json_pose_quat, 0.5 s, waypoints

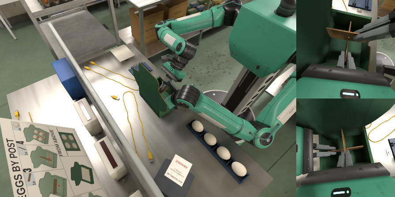R 646 -76 83, 56 5 -82, 9 -100 0, 2. L 665 -20 46, 5 -57 -82, -100 -9 0, 8. Base. Camera 967 360 726, -28 -52 -81, -87 49 -2
{"right": {"position": [0.646, -0.076, 0.083], "rotation": [0.015, -0.954, -0.045, -0.297], "gripper": 0.002}, "left": {"position": [0.665, -0.020, 0.046], "rotation": [0.204, 0.704, -0.642, 0.223], "gripper": 0.008}, "base": [0.000, 0.000, 0.000]}

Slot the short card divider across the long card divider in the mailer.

{"right": {"position": [0.646, -0.076, 0.055], "gripper": 0.004}, "left": {"position": [0.665, -0.019, 0.046], "gripper": 0.009}}
